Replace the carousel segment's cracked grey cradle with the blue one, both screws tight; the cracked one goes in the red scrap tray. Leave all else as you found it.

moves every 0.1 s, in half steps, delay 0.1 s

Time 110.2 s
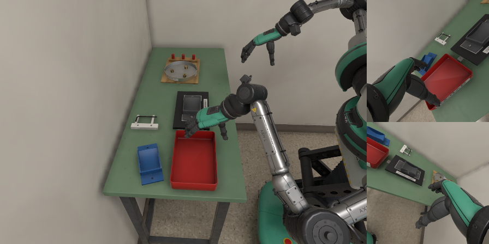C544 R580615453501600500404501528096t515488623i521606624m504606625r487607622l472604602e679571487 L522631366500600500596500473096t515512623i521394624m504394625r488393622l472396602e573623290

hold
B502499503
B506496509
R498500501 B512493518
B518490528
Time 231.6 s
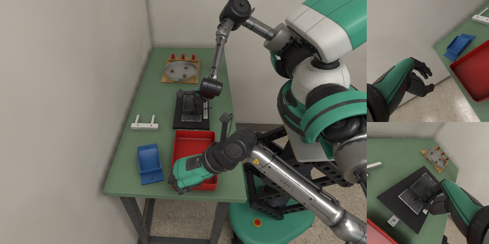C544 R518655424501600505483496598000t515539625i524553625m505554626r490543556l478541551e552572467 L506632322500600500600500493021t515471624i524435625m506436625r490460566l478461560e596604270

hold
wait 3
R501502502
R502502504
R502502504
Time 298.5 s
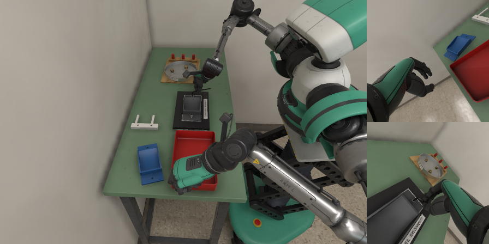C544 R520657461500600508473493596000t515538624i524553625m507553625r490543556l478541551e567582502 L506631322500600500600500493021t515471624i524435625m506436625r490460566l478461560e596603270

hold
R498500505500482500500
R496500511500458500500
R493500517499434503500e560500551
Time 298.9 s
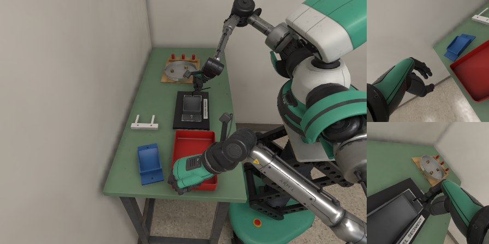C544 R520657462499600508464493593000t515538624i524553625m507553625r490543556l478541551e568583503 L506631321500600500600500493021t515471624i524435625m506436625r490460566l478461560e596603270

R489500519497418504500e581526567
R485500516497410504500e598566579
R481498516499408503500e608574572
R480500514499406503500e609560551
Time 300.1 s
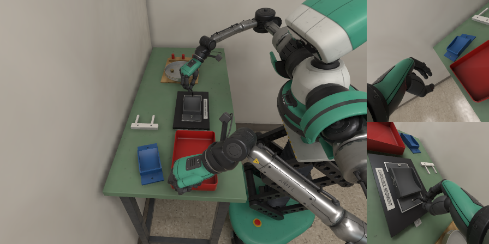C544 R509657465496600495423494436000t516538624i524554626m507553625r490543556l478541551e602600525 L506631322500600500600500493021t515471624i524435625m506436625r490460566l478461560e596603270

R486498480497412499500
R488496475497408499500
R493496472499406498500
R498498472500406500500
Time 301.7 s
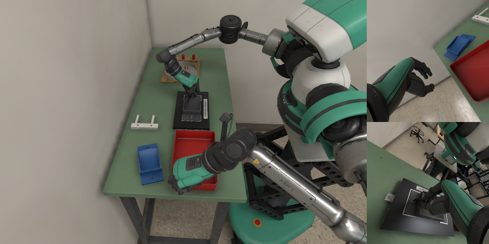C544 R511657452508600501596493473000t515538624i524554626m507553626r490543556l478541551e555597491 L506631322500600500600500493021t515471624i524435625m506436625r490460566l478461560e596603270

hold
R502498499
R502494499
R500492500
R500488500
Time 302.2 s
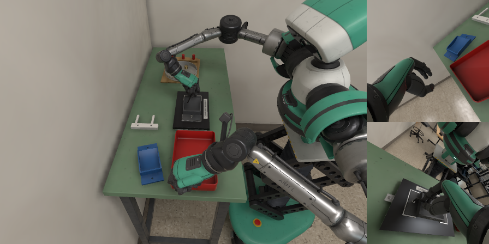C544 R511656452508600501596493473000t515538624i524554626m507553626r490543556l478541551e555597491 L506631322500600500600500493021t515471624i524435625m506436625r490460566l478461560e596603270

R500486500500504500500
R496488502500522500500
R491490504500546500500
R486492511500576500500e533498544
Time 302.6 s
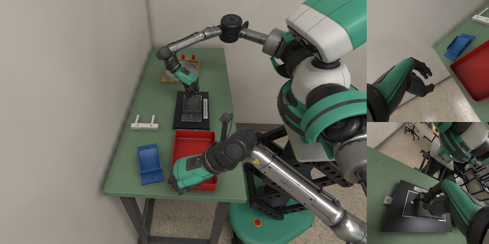C544 R511654452508600500592493462000t515538624i524554626m507553626r490543556l478541551e555596492 L506631321500600500600500493021t515471624i524435625m506436625r490460566l478461560e596603270

R484494517500602500500e552498566
R486492522498614501500e573500582
R490492525498616501500e590500585
R496492529498618501500e605500583
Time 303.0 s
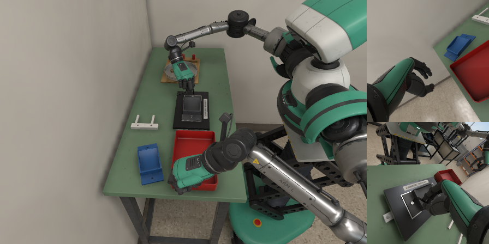C544 R507653455506600496542494409000t515538624i524554626m507553626r490543556l478541551e565596505 L505631322500600500600500493021t515471624i524435625m506436625r490460566l478461560e596603270

R502492528498616501500e614502574
R510496526498610501500e611506560
R513496523498604501500e605506547
R516500519498598501500e594514534
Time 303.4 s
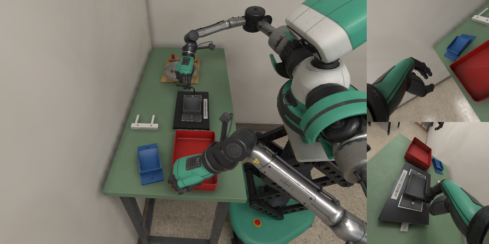C544 R508652461501600494460494408000t515538624i524554626m507553626r490543556l478541551e588597520 L506631322500600500600500493021t515471624i524435625m506436625r490460566l478461560e596603270

R519502515498588501500e577520525
R519498511498584501500e560518513
R521498507500582500500
R524500504500582500500
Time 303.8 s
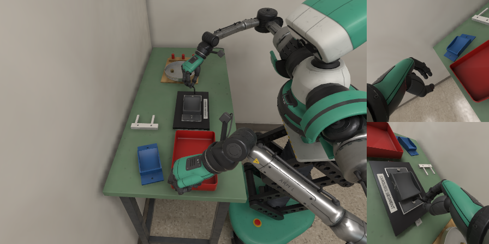C544 R512652464496600494412493452000t515538624i524554626m507553626r490543556l478541551e604600525 L506631322500600500600500493021t515471624i524435625m506436625r490460566l478461560e596603270

R524500504500586500500
R524500499502592499500i498493497m499492496
R526500494502598499500
R528500489502606499500
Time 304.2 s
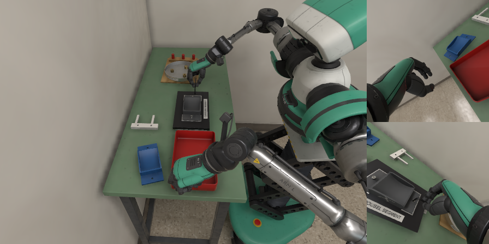C544 R517652464493600498401493516000t515538624i523554625m507553626r490543556l478541551e605600525 L506631322500600500600500493021t515471624i524435625m506436625r490460566l478461560e596603270

R528500484501614497500e369446446
R525502479501616497500e361438423
R521500474503616496500e368450411
R517498476503594496500e404456417
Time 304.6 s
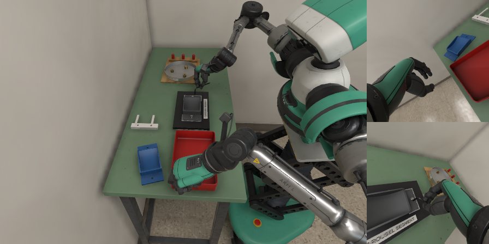C544 R522652461493600503446494584000t515538624i523554625m507553626r490543556l478541551e582590516 L506632322500600500600500493021t515471624i524435625m506436625r490460566l478461560e596604270

R510496480503564496500e442454435
R507500492503536496500e470472461
R503498496e488490484
Re496500497
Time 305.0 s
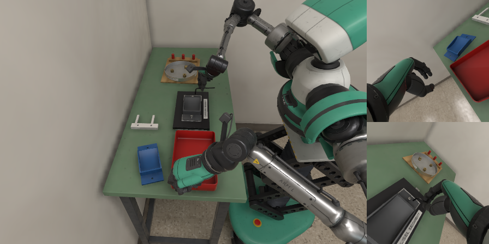C544 R524652458495600507484492598000t515538624i523554625m507553626r490543556l478541551e567582502 L506631322500600500600500493021t515471624i524435625m506436625r490460566l478461560e596603270

hold
R500500500499500498500
R502500499
hold
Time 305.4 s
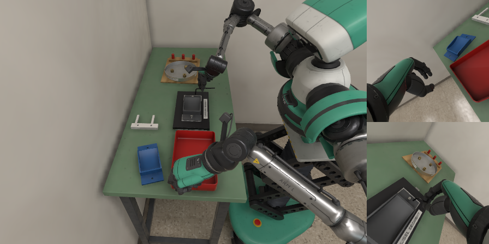C544 R524652458496600506484493599000t515538624i523554625m507553626r490543556l478541551e567582502 L506631322500600500600500493021t515471624i524435625m506436625r490460566l478461560e596603270

hold
R490508507496498497500
R478518510495498494500
R480516510496500495500
R489508505496500497500
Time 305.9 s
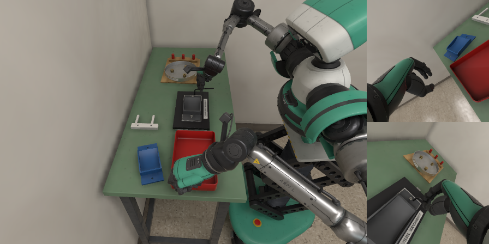C544 R522654459499600504483496599000t515538624i523554625m507553626r490543556l478541551e567584503 L506631322500600500600500493021t515471624i524435625m506436625r490460566l478461560e596603270

hold
R500500500t501515495i499493497m499491495
hold
hold
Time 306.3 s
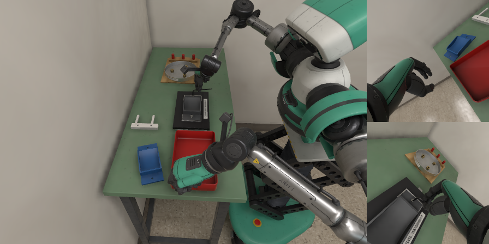C544 R521655460500600503483497599000t515538624i523554625m507553626r490543556l478541551e567584503 L506631322500600500600500493021t515471624i524435625m506436625r490460566l478461560e596603270

hold
hold
hold
R501500502
R502502504
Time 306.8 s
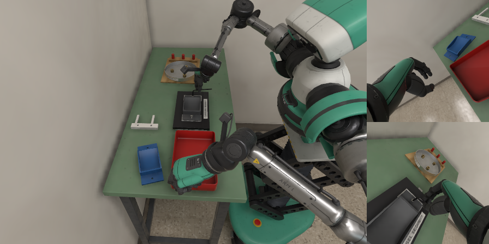C544 R521655460500600503483497599000t515538624i524553625m507553625r490543556l478541551e567584503 L506631322500600500600500493021t515471624i524435625m506436625r490460566l478461560e596603270

R502504504
hold
R501500497500506500500
R501500497500508500500
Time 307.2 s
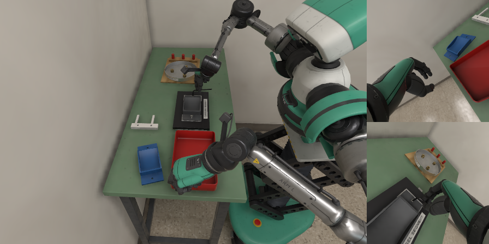C544 R521656460500600503484497599000t515538624i524553625m507553625r490543556l478541551e567585503 L506631322500600500600500493021t515471624i524435625m506436625r490460566l478461560e596603270

R500502500500500500500
R499502503501492502500
R500500500500504500500
R502500495500516500500e489494486
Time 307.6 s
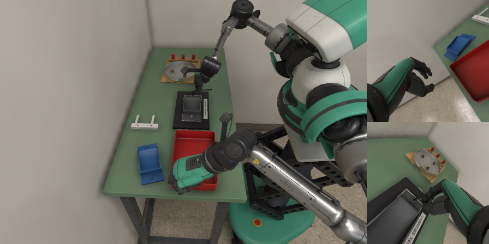C544 R521656460499600503484497599000t515538624i524553625m507553625r490543556l478541551e567585503 L506631322500600500600500493021t515471624i524435625m506436625r490460566l478461560e596603270

R501502497500502500500
R498502505500482500500
R499500503500494500500
R501500497500514500500
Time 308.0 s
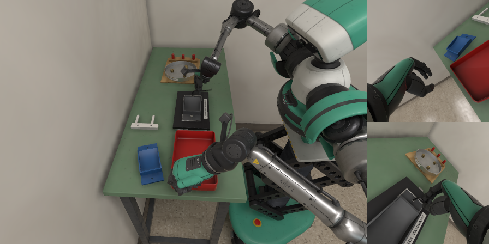C544 R521657460500600503483497598000t515538624i524553625m507553625r490543556l478541551e567584503 L505631321500600500600500493021t515471624i524435625m506436625r490460566l478461560e596603270

R501500497500506500500t501516494i499494498
R499500503500488500500
R499500507500478500500
R499498507500476500500
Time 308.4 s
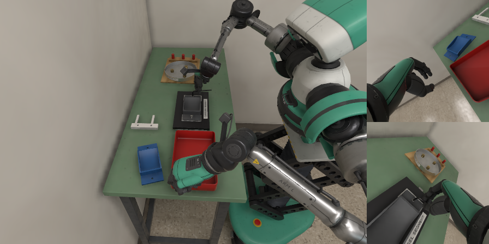C544 R521657460500600503482497598000t515538624i524554625m507553625r490543556l478541551e567585503 L505631321500600500600500493021t515471624i524435625m506436625r490460566l478461560e596603270

R498498505500484500500
hold
hold
hold
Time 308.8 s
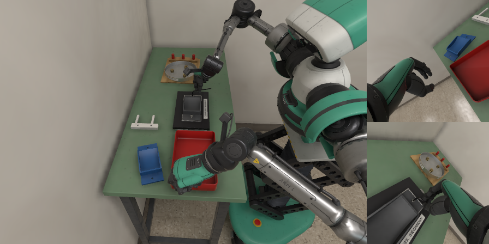C544 R520657461499600503473497596000t515538624i524554625m507553625r490543556l478541551e569585505 L506631322500600500600500493021t515471624i524435625m506436625r490460566l478461560e596603270

hold
R500498504501480502500
R496498511501458502500e533500526
R492500515501434502500e558504547
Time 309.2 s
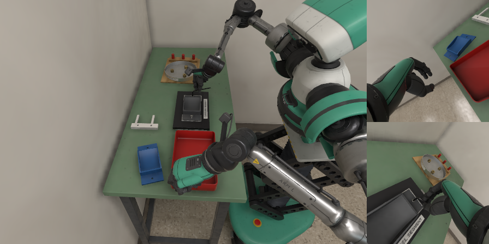C544 R520656462499600503463497593000t515538624i524554625m507553625r490543556l478541551e570585506 L505631322500600500600500493021t515471624i524435625m506436625r490460566l478461560e596603270

R489498519499416503500e582520558
R484498517499410503500e598542568
R481498516499408503500e599558557
R479500512501408502500
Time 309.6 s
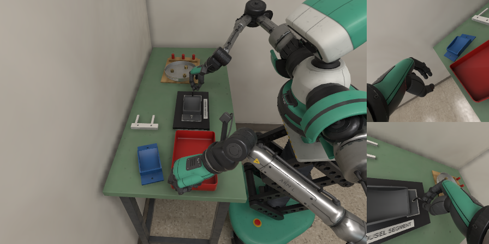C544 R517657465497600501417497555000t515538624i524554625m507553625r490543556l478541551e586589518 L506631322500600500600500493021t515471624i524435625m506436625r490460566l478461560e596603270

R478498509499408503500
R478498504498408501500
R478498500498410501500
R478498495498414501500
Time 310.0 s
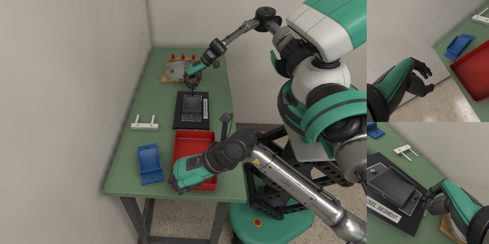C544 R513657466498600499401498489000t516538624i524554625m507553625r490543556l478541551e602599524 L506631322500600500600500493021t515471624i524435625m506436625r490460566l478461560e596603270

R479498494496418502500
R480498490496418502500
R480498487497418499500
R482498482499414498500
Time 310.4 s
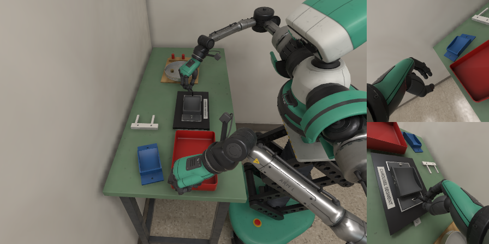C544 R508657465499600497425497434000t516538624i524554626m507553625r490543556l478541551e600599524 L506631322500600500600500493021t515471624i524435625m506436625r490460566l478461560e596603270

R487496477498410501500
R490496474498408501500
R495498471499406498500
R499498471499406498500
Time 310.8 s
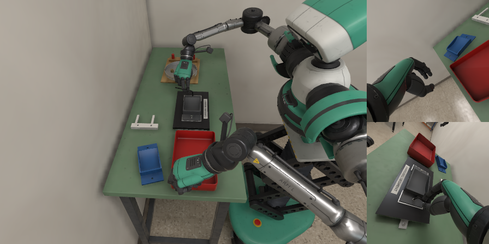C544 R506657460501600498482498402000t516538624i524554626m507553625r490543556l478541551e585598519 L506631322500600500600500493021t515471624i524435625m506436625r490460566l478461560e596603270

R504498471499406498500
R509498473499406498500e424504439
R514500473500406500500e432498437
R516500479502406499500e444496438
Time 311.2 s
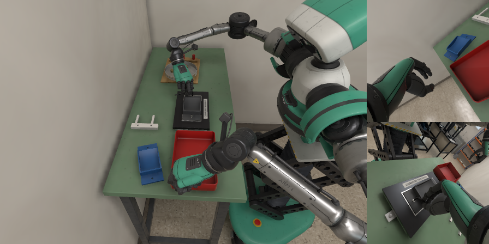C544 R507656455503600498550497413000t516538624i524554626m507553625r490543556l478541551e568599507 L506631322500600500600500493021t515471624i524435625m506436625r490460566l478461560e596603270

R520500481502408499500e448488439
R520500486502416499500e462488449
R516500492502434499500e476492465
R511500495502458499500e488494479
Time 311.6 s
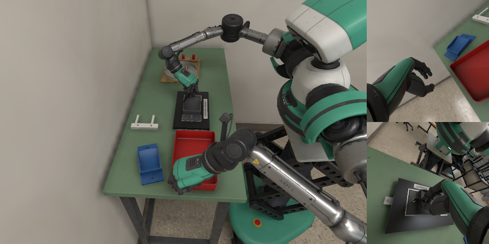C544 R510656452503600501592497461000t515538624i524554625m507553625r490543556l478541551e557597495 L506631321500600500600500493021t515471624i524435625m506436625r490460566l478461560e596603270

R505500497502482499500
hold
R501498502500500500500
hold
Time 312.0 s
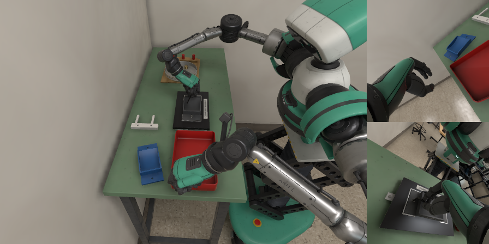C544 R511656451504600502596497474000t515538624i524554625m507553625r490543556l478541551e555596492 L506631322500600500600500493021t515471624i524435625m506436625r490460566l478461560e596604270

hold
hold
R502498499
R502496499
R500492500
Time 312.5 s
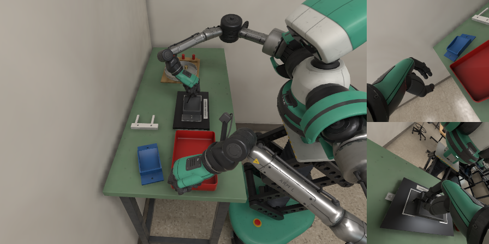C544 R511656451504600502596497474000t516538624i524554625m507553625r490543556l478541551e555596493 L506631322500600500600500493021t515471624i524435625m506436625r490460566l478461560e596604270

R500488500
R500486500500504500500
R496488502500522500500
R491490504500544500500
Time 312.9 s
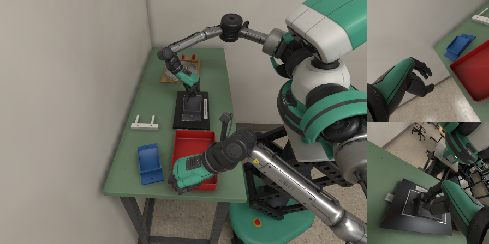C544 R511654451504600502596497473000t516538624i524554625m507553625r490543556l478541551e556596493 L506631322500600500600500493021t515471624i524435625m506436625r490460566l478461560e596603270

R485492510500576500500t502516494m498492496e530498539
R481494516498602501500e546498558
R485492523497614499500e567502574
R491492527497618499500e583502580
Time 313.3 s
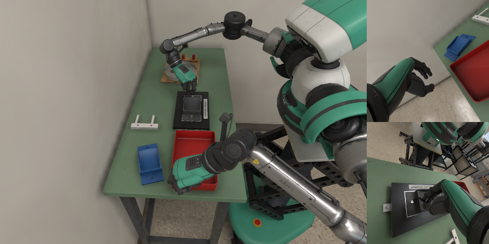C544 R508653453504600500569498428000t516538624i524554626m506553625r490543556l478541551e562596501 L505631322500600500600500493021t515471624i524435625m506436625r490460566l478461560e596603270

R496494529498618501500e598500579
R501494529498616501500e608500572
R507494528498612501500m500493496e603504557
R512496525498608501500e600508547
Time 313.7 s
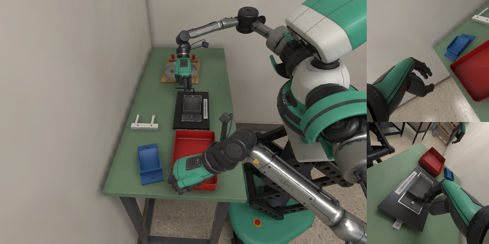C544 R507652459503600498490498401000t516538624i524554626m506553625r490543556l478541551e581596516 L506631322500600500600500493021t515471624i524435625m506436625r490460566l478461560e596604270

R517498521499600503500e589510537
R520500515498590501500e574516524
R521498512498586501500
R522500509500586500500
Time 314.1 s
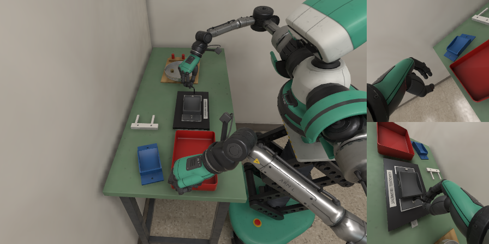C544 R510652463500600496425497434000t516539624i524554626m507553625r490543556l478541551e600598524 L506631322500600500600500493021t515471624i524435625m506436625r490460566l478461560e596603270

R523500507500586500500
R526500503500590500500
R529502499502598499500
R530500494501606497500
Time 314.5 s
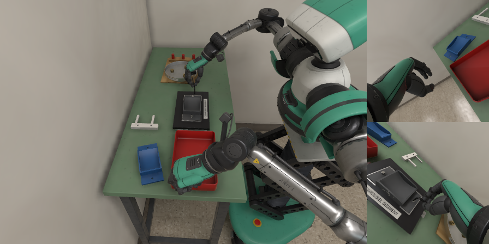C544 R515652465497600496400497493000t516539624i524554626m507553625r490543556l478541551e606600525 L506631322500600500600500493021t515471624i524435625m506436625r490460566l478461560e596603270

R530500488499612498500
R528502480501616497500e376444447
R524502475503616496500e366444425
R519500475503608496500e386456420
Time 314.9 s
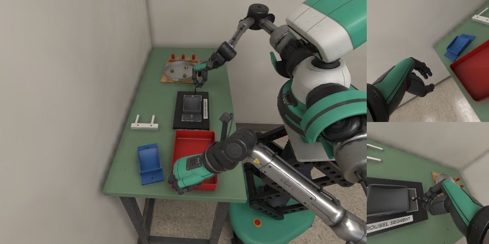C544 R521652463495600498427498568000t516539624i524554626m507553625r490543556l478541551e587592519 L506631322500600500600500493021t515471624i524435625m506436625r490460566l478461560e596603270

R515498477503582496500e419462430
R511498486503554496500e453466449
R505498493501526497500e480474472
hold
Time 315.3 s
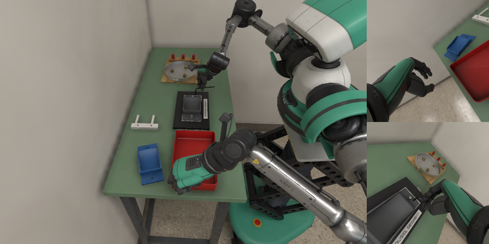C544 R524651458495600502480497598000t516539624i524554626m507553625r490543556l478541551e570584505 L505631322500600500600500493021t515471624i524435625m506435625r490460566l478461560e596603270

R500498500
Rt500516494
hold
hold
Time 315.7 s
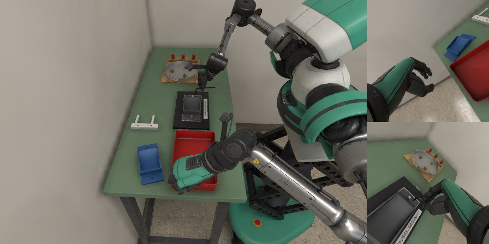C544 R524651458496600502483497599000t516539624i524554626m507553625r490543556l478541551e569583504 L506631322500600500600500493021t515471624i524435625m506436625r490460566l478461560e596603270

hold
R487510506501498493500
R474520510501498488500
R478518509500498491500
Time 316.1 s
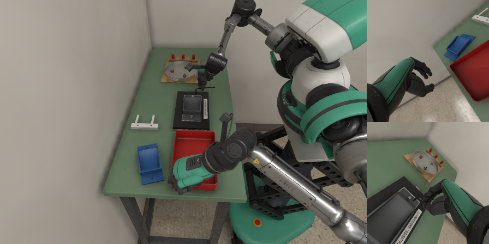C544 R524652459498600503482497598000t515539624i524554626m507553625r490543556l478541551e568583504 L506631322500600500600500493021t515471624i524435625m506436625r490460566l478461560e596603270

R487508504500500496500
R496502502499500498500
R500500500
hold
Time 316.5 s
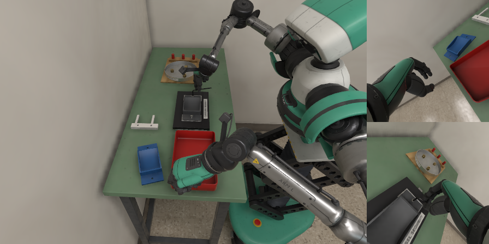C544 R520655460503600503482498598000t515539624i524554626m507553625r490543556l478541551e567584503 L506631322500600500600500493021t515471624i524435625m506436625r490460566l478461560e596603270

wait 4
R501500502
R503502501
R503504501
hold
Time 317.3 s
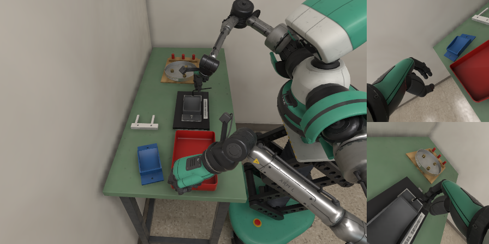C544 R521655460503600502482498598000t515539624i524554626m507553625r490543556l478541551e567584503 L506631322500600500600500493021t515471624i524435625m506436625r490460566l478461560e596603270

R499500498500506500500
R501500497500510500500
R500502500500500500500
R499502503500492500500
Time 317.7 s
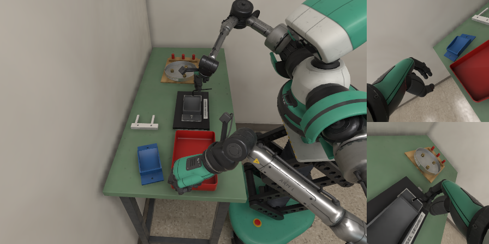C544 R521656460503600502486498599000t515539624i524554626m507553625r490543556l478541551e566585502 L506631322500600500600500493021t515471624i524435625m506436625r490460566l478461560e596603270

R502500499500504500500t502515494i498493497
R502500495500516500500
R499502498500502500500
R498502505500482500500
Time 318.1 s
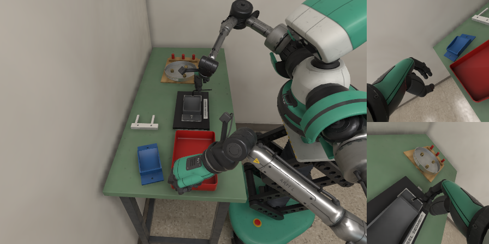C544 R521656460503600502488498599000t515539624i524554625m507553625r490543556l478541551e566585502 L506631322500600500600500493021t515471624i524435625m506436625r490460566l478461560e596603270

R501502502500494500500
R503500496500514500500
R499500498500506500500
R499500503500488500500e505494502
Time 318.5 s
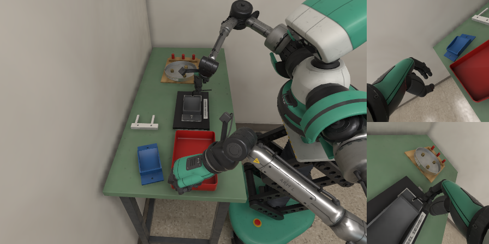C544 R521656460503600502487498599000t516539624i524554625m507553625r490543556l478541551e566586502 L506631322500600500600500493021t515471624i524435625m506436625r490460566l478461560e596603270

R498498505500478500500
R499498507500476500500
R500502504500484500500
hold
